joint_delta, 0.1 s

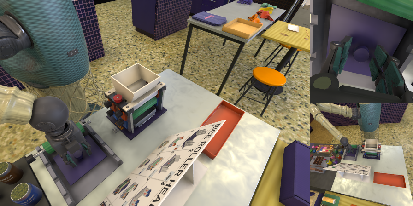R joints 148 47 15 126 -70 -51 59, 578 -339 893, 0 0 -100, 21 98 0, 48. Torso joints 581. Base. Camera 914 -418 1432, -32 60 -73, 86 51 5

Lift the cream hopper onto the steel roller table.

R519508508502510478496500 T501 B500500500
